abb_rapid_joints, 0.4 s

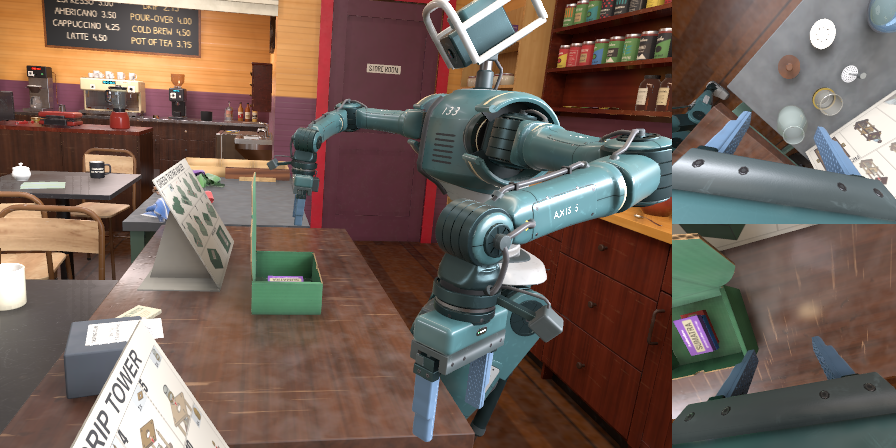R joints 94 50 -105 114 83 -77 65, 428 -200 148, 8 -2 -100, 0 -100 2, 76. L joints 98 97 -110 76 92 -78 104, 301 664 130, 0 0 -100, 82 57 0, 88. Torso joints 431. Base. Camera 513 1148 462, -14 -96 -24, -99 13 6
T_ROB_R: MoveAbsJ [94.0,49.7,-104.5,114.1,82.8,-77.3,65.4], vmax, fine, tool0;
T_ROB_R: g_MoveTo 76.0;
T_ROB_L: MoveAbsJ [98.4,96.9,-109.8,75.8,91.9,-78.4,103.8], vmax, fine, tool0;
T_ROB_L: g_MoveTo 88.4;
Set_torso [430.9];
Set_base [0.0,0.0,0.0];

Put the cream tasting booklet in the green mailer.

T_ROB_L: MoveAbsJ [98.5,97.0,-109.8,76.3,91.6,-78.4,104.0], vmax, fine, tool0;
Set_base [-0.1,0.1,-0.6];
